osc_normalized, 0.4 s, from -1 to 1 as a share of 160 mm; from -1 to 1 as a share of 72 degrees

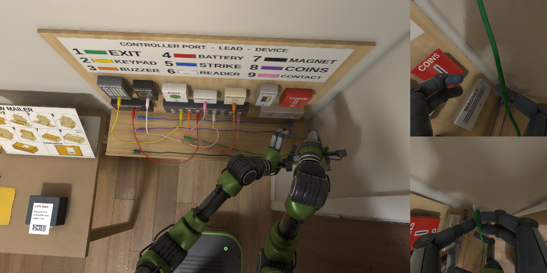R 574 -364 353, 30 -50 -81, -95 -26 -19, 6, tips 0 -13 129, 12 10 131, -12 10 131. L 628 -305 255, 74 -65 -16, -55 -45 -70, 48, tips 0 34 130, 12 -32 131, -12 -32 131. Base. Camera 394 -37 1268, 22 3 -98, 5 -100 -2

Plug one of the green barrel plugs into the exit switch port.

[0.007, 0.035, -0.192, 0.175, 0.051, 0.083, 1.00, 0.000, 0.000, 0.000, 0.000, 0.000, 0.000, 0.000, 0.000, 0.000, -0.021, 0.145, 0.083, 0.131, -0.119, 0.029, 0.23, 0.000, 0.000, 0.000, 0.000, 0.000, 0.000, 0.000, 0.000, 0.000, 0.000, 0.000, 0.000]
